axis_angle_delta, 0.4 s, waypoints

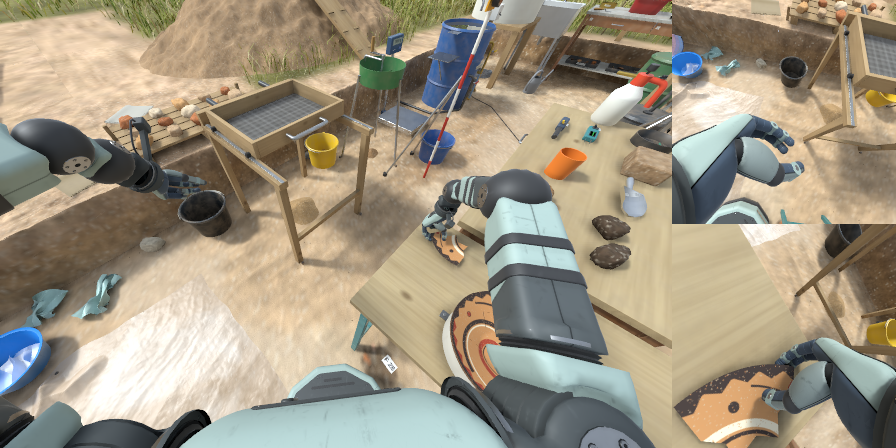R 535 -405 844, -38 -42 -82, 56 60 -57, 32, tips 12 17 104, 20 62 106, 5 62 106, -9 34 55. L 585 292 1110, 47 -64 -61, -26 -76 60, 22, tips 12 -22 104, 20 -56 105, 5 -56 105, -9 -34 55. Base. Head -6 52. Camera 130 -8 1491, 61 -6 -79, -10 -99 0

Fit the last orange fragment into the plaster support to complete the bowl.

right position: -0.2 -0.2 0.0; rotation: -0.96 0.10 -0.27 0.1; gripper: 1.8; thumb: 0.1 0.9 0.1; index: 0.0 -0.2 0.0; middle: 0.0 -1.0 0.0; ring: 0.0 0.0 0.0
left position: 0.0 0.0 0.0; rotation: 0.64 -0.68 -0.37 0.4; gripper: 2.2; thumb: 0.0 0.0 0.0; middle: 0.0 0.0 0.0; ring: 0.0 0.0 0.0
base: -0.1 0.0 0.0
head: 0.2 -0.1
